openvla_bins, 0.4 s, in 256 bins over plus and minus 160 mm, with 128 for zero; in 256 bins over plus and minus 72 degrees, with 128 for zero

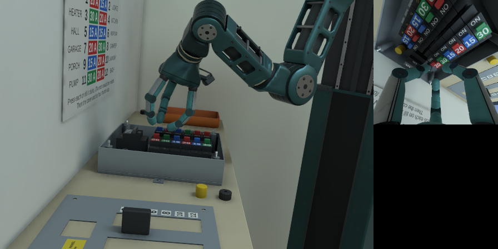R -56 -10 836, -37 91 18, 19 26 -95, 32, tips 0 -24 153, 21 12 153, -21 12 153. Base. Camera 300, 10 -97 -23

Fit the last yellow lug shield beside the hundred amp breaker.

172 143 64 128 102 127 55 128 128 128 128 128 128 128 128 128 128 128 128
